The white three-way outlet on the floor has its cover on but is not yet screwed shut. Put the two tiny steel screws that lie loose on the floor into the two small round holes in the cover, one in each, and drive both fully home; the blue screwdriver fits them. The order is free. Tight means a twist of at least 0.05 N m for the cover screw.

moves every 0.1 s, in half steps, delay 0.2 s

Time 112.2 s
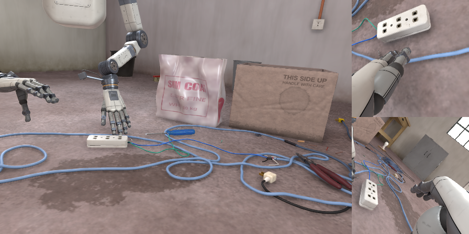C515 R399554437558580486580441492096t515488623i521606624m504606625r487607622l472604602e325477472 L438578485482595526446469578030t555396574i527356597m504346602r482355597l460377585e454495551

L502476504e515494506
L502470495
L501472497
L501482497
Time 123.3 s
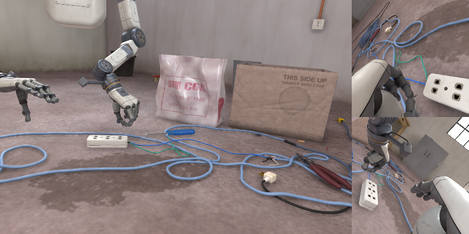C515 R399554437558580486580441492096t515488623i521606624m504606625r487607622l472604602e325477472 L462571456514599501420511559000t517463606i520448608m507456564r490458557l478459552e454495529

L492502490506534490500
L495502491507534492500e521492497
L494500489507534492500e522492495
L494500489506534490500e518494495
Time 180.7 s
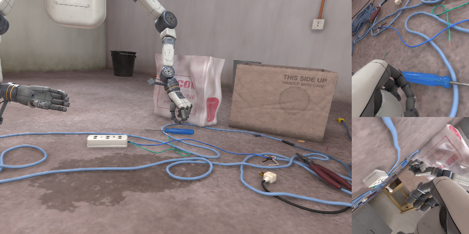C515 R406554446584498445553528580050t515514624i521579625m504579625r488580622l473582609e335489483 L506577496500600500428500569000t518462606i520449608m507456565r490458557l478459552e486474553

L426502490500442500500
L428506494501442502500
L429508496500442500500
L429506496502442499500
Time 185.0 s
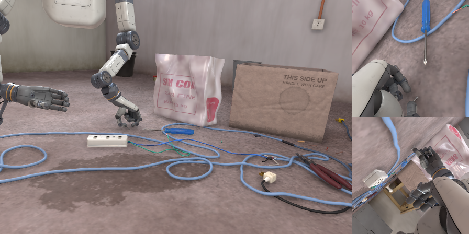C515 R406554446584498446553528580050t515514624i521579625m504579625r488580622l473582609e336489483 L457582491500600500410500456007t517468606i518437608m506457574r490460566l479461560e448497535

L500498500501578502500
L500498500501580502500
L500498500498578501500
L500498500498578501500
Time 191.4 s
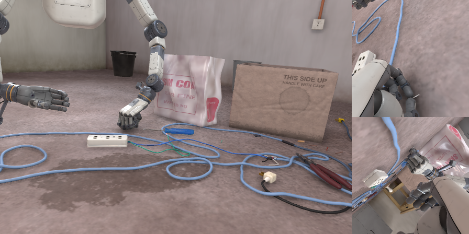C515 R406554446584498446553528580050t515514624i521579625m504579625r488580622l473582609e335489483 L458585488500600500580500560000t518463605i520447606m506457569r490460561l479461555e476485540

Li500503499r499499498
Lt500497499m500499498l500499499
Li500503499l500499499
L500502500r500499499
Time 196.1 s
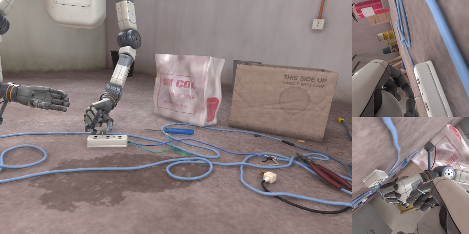C515 R406554446584498446553528580050t515514624i521579625m504579625r488580622l473582609e335489483 L445573440552547429580503560000t517464606i520448608m506456565r490458557l478459552e449496530

L497502504e505500497
L497506506e504500495
L498508505e502500492
L499508503e500500491
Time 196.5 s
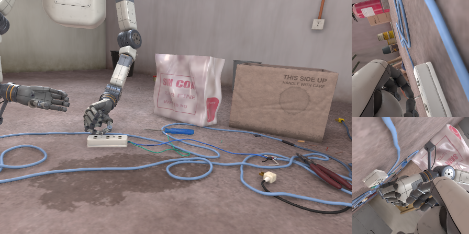C515 R406554446584498446553528580050t515514624i521579625m504579625r488580622l473582609e336489483 L444573441552547429580503560000t517464606i520448608m506456565r490458557l478459552e449496529

L497504504e498500496
L494500506e497500504
L495500507e499502507
L497500506e499502507
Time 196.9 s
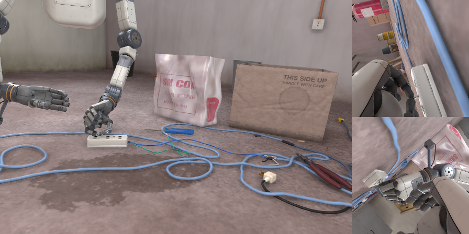C515 R406554446584498445553528580050t515514624i521579625m504579625r488580622l473582609e335489483 L444574442552547429580503560000t517464606i520448608m506456565r490458557l478459552e449496528

Le501502506
L498500501
L499500498
L501500497
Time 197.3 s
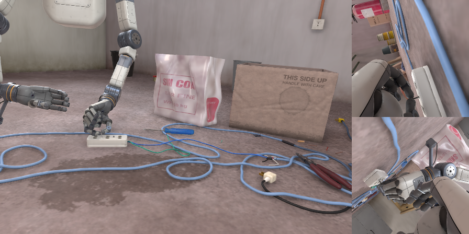C515 R406554446584498446553528580050t515514624i521579625m504579625r488580622l473582609e335489483 L443574443552547429580503560000t517464606i520448608m506456565r490458557l478459552e449496529

L503500496
hold
hold
hold
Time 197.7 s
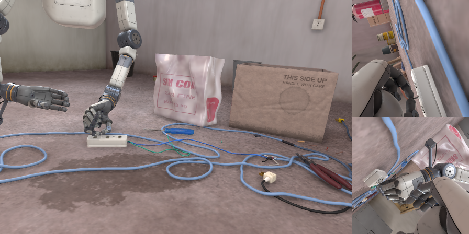C515 R406554446584498446553528580050t515514624i521579625m504579625r488580622l473582609e335489483 L444574442552547429580503560000t517464606i520448608m506456565r490458557l478459552e449496529

hold
L502500499
L502502499
L502504499
hold
L500502500
hold
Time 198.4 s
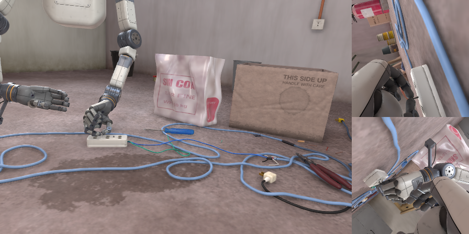C515 R406554446584498446553528580050t515514624i521579625m504579625r488580622l473582609e335489483 L444575442552547429580503560000t517464606i520448608m506456565r490458557l478459552e449496528

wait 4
L498502501
hold
L500502500
hold
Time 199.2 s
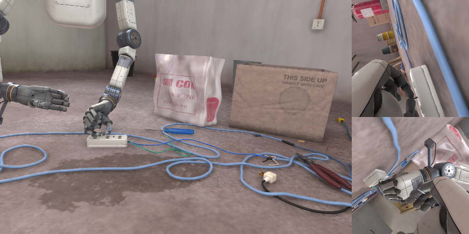C515 R406554446584498446553528580050t515514624i521579625m504579625r488580622l473582609e335489483 L444575442552547429580503560000t517464606i520448608m506456565r490458557l478459552e449496528

hold
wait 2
L498502501
L498504501
L498504501
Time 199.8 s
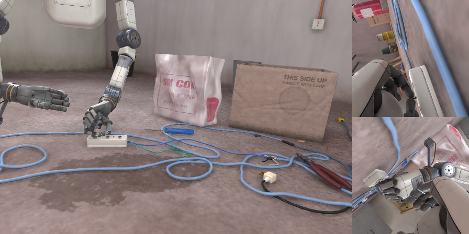C515 R406554446584498446553528580050t515514624i521579625m504579625r488580622l473582609e335489483 L444575442552547429580503560000t517464606i520448608m506456565r490458557l478459552e448496527

hold
Lt501497499i500504497
hold
hold
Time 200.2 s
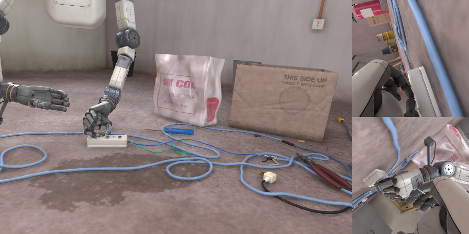C515 R406554446584498446553528580050t515514624i521579625m504579625r488580622l473582609e335489483 L443576442552547429580503560000t517464606i520448608m506456565r490458557l478459552e448496527

Lt500498500i500502499
Lt499500500i500500501
Lt500502500i500498500
Lt500505500i500496500
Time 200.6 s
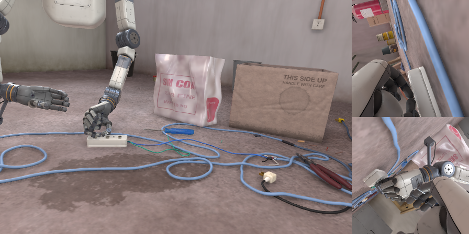C515 R406554446584498446553528580050t515514624i521579625m504579625r488580622l473582609e335489483 L443576442552547429580503560000t518464606i519448607m506456565r490458557l478459552e448496527

Lt500508501i499489500m500500502r500501502l500500502
Lt500504500m500499504r500502503l500500503
Lt500501500i499494500m500500506r500502506l500502505
Lm500500506r500501505
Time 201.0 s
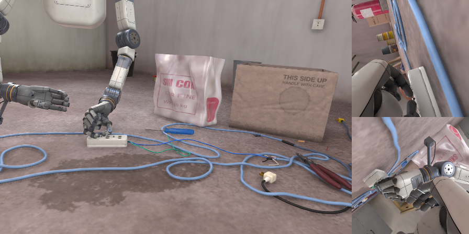C515 R406554446584498446553528580050t515514624i521579625m504579625r488580622l473582609e335489483 L443576442552547429580503560004t517468607i519444608m506456565r490458557l478459552e448496527

Lm500501505r500500504l500501502
L500498500m500500502r500500502l500500502
Lm500500502r500500502
Lm500500501r500500502
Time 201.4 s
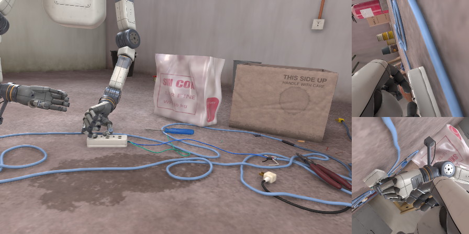C515 R406554446584498446553528580050t515514624i521579625m504579625r488580622l473582609e335489483 L443576442552547429580503560007t517469607i518438608m506456572r490460563l478461557e448496527

L497498504l501500501
L495490507
L493480508l501501501
L492472511
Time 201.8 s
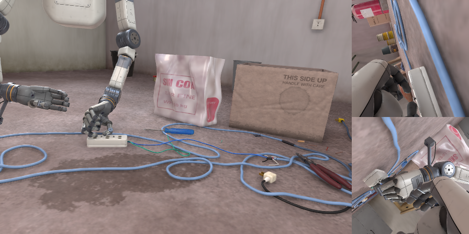C515 R406554446584498446553528580050t515514624i521579625m504579625r488580622l473582609e335489483 L443576443552547429580503560007t517469607i518438608m506456574r490460566l478460559e448496528

L492468511
L491462512
L493470508
L497484504
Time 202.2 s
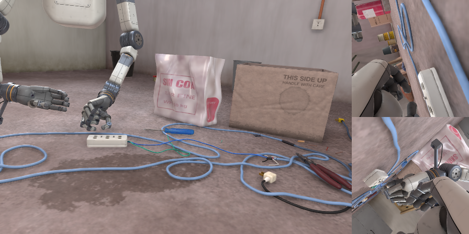C515 R406554446584498446553528580050t515514624i521579625m504579625r488580622l473582609e335489483 L442570445552547429580503560007t517469607i518438608m506456574r490460566l479461560e450497537

hold
hold
hold
Lt500500501i499498502m500500501
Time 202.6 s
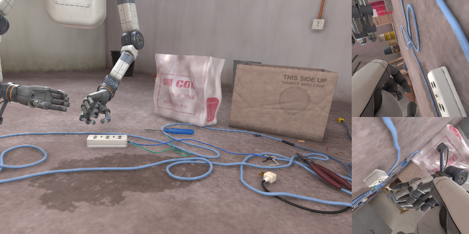C515 R406554446584498446553528580050t515514624i521579625m504579625r488580622l473582609e335489483 L441566446552547429580503560007t517469607i518438608m506456574r490460566l479461560e450497542

Lt501507509i499490511m499500511r500501505l500500501
Lt501520517i498475517m498490532r499499525l501502514
Lt501534516i502464513m497462547r497473550l499490538
Lt500533508i502470504m498441538r496441549l494458546
Lt497524500i505483499m499448518r498441529l491438529
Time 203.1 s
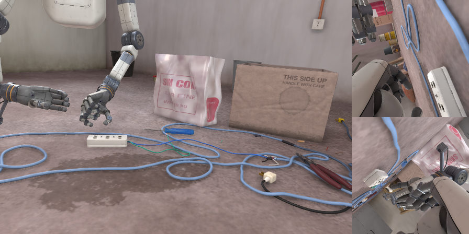C515 R406554446584498446553528580050t515514624i521579625m504579625r488580622l473582609e335489483 L441566446552547429580503560031t518482620i516419623m505453596r490462582l480464568e450497542

Li503493499m501474502r500464507l494448506
Lm501490500r501484498l498472493
Lr500491498l500489495
L501500502500498500500t499497501i500505502m500505501r500500499l501503501
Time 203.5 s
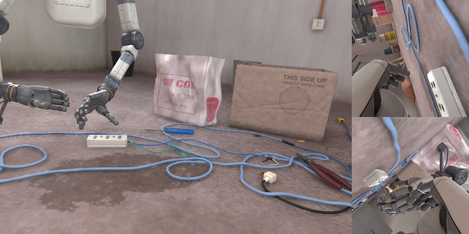C515 R406554446584498446553528580050t515514624i521579625m504579625r488580622l473582609e335489483 L441566446552547429580503560096t516511623i521394624m504397625r487401623l472403606e450497541

L520494512503488510500t499489501i500512501m500512500r500511500l500510505
L542488523508476523500r500512500l500507503
L558484530510470531500t500488500i500511499m500511499r500511500l500506503
L563482532511466533500t500489500i500511500m500512500r500511500l500510502
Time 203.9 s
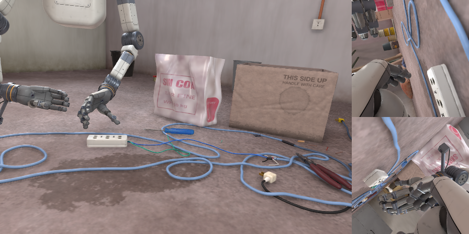C515 R406554446584498446553528580050t515514624i521579625m504579625r488580622l473582609e335489483 L444565448554551433576506565087t515505625i521403626m504403626r487403622l472405607e450497543

L566480532511466533500t500488500i500513500m500512500r500511500
L566480532509466534500t500496500i500503500m500501500r500506500l500505500
L570484532509466534500t501492500i500504500m500501500r500504500l500502500e408502507
L576490538511464533500t500496500i500502500m500503500e430500493
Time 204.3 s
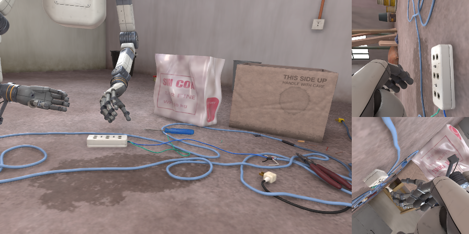C515 R406554446584498446553528580050t515514624i521579625m504579625r488580622l473582609e335489483 L457562455553569451555516582059t515491624i521417625m504417625r487417622l472416610e444496554

L582502542513464532500e478500489
L588510540513466532500t500495500i500504500m500502500e510504485
L592514538511466533500t500499500i500501500m500501500e533506486
L592516538511464533500e558502493
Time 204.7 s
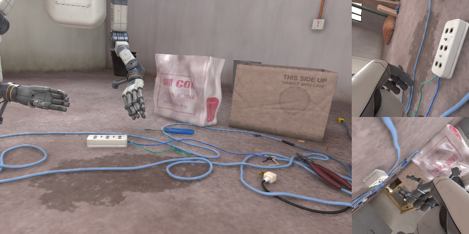C515 R406554446584498445553528580050t515514624i521579625m504579625r488580622l473582609e335489483 L473562464543585470527519594053t515487624i521419625m504419625r487419622l472417610e431496554

L595518539512464534500t500502500e577496499
L595518539512466534500e586490498
L596518541511466533500e580486488
L597518543511466533500e572486474
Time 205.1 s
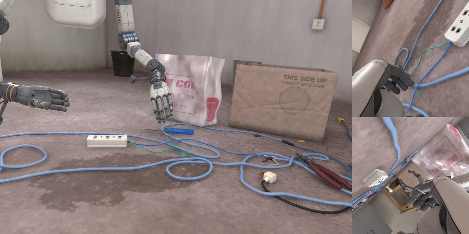C515 R406554446584498446553528580050t515514624i521579625m504579625r488580622l473582609e335489483 L493566474525596487497514599051t515486624i521420625m504419625r487419622l472417610e443496553

L584516536509470529500e560486467
L566512528508476523500e549486469
L542508518505484513500
L517502506
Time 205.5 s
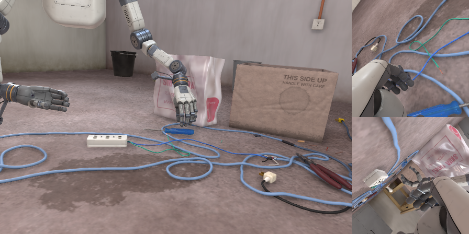C515 R405554446584498445553528580050t515514624i521579625m504579625r488580622l473582609e335489483 L511570482504600498472503596052t515486624i521420625m504419625r487419622l472417610e459493548

hold
L500500500
hold
L501516506
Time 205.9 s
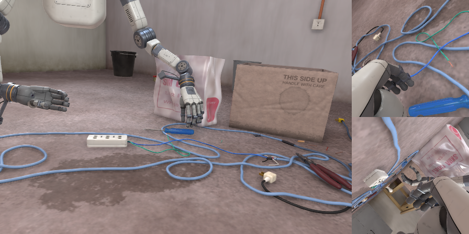C515 R406554446584498445553528580050t515514624i521579625m504579625r488580622l473582609e336489483 L515570484500600499467501595052t515486624i521420625m504419625r487419622l472417610e463492545

L508532514
L507536512
L504530507
L502526504
